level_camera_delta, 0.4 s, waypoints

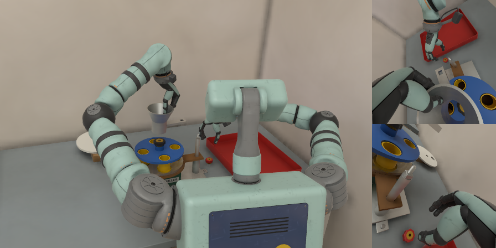R 123 698 1252, -2 100 0, -81 -2 59, 41, tips 12 13 105, 20 66 106, 6 66 105. L -39 553 1168, -24 93 -28, -61 -37 -70, 0, tips 13 -34 103, 20 -42 105, 6 -43 104. Base. Camera 812, 2 45 89, 100 -5 0

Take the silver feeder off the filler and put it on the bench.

R457431472500532499503t500499500i500501500m500501500 L400514488500480500500t506468480i495519490m498516490 B500500500
